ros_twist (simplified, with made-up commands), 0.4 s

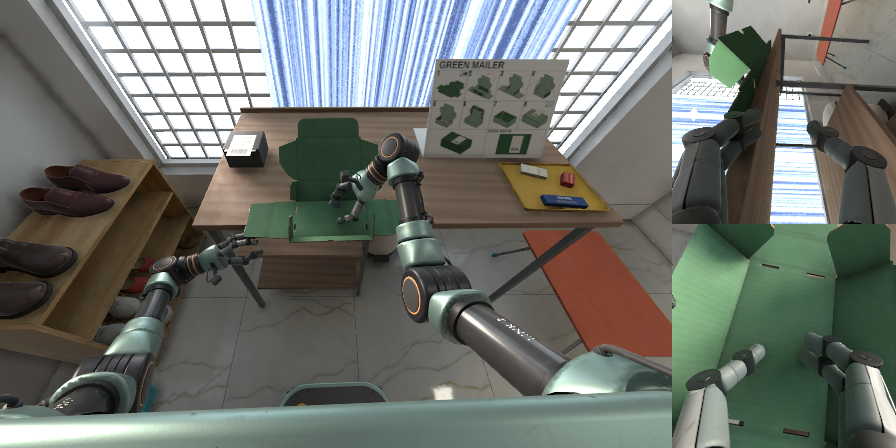R 593 -26 803, -4 58 -81, 97 21 10, 41, tips 0 -30 146, 12 30 146, -12 27 146. L 533 224 721, 34 -94 0, 0 0 -100, 50, tips 0 34 145, 12 -33 146, -12 -33 147. Base. Head -2 52. Camera 127 -1 1340, 61 -2 -79, -3 -100 0

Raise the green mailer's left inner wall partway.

right_twist: {linear: {x: 0.000, y: 0.000, z: 0.000}, angular: {x: 0.00, y: 0.00, z: 0.00}}
right_gripper: {position: 0.057}
right_thumb: {thumb_x: 0.000, thumb_y: -0.001, thumb_z: -0.002}
right_index: {index_x: 0.000, index_y: 0.000, index_z: 0.000}
right_middle: {middle_x: 0.000, middle_y: 0.008, middle_z: 0.001}
left_twist: {linear: {x: 0.000, y: 0.002, z: 0.012}, angular: {x: 0.00, y: 0.00, z: 0.00}}
left_gripper: {position: 0.050}
left_thumb: {thumb_x: 0.000, thumb_y: 0.000, thumb_z: 0.000}
left_index: {index_x: 0.000, index_y: 0.000, index_z: 0.000}
left_middle: {middle_x: 0.000, middle_y: 0.000, middle_z: 0.000}
cmd_vel: {linear: {x: 0.000, y: 0.000}, angular: {z: 0.000}}
head: {pan: 0.00, tilt: 0.00}
